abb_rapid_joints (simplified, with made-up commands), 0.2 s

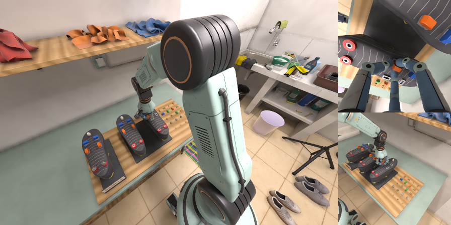R joints 0 18 108 0 45 0, 459 1 176, 4 0 -100, 100 0 4, 8, tips 0 -11 145, 11 5 145, -11 6 145. Torso joints 285. Base. Camera 35 163 714, 53 -40 -75, -60 -80 0
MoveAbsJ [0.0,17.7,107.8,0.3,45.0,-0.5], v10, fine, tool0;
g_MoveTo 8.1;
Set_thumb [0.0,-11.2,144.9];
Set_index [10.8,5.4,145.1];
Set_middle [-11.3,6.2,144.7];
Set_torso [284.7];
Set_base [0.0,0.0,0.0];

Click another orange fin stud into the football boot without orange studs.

MoveAbsJ [0.0,18.0,107.9,0.3,44.5,-0.5], v20, fine, tool0;
g_MoveTo 0.0;
Set_thumb [0.0,2.8,136.9];
Set_index [-10.2,-4.6,131.1];
Set_middle [8.5,-3.6,131.9];
Set_base [0.0,0.1,0.0];
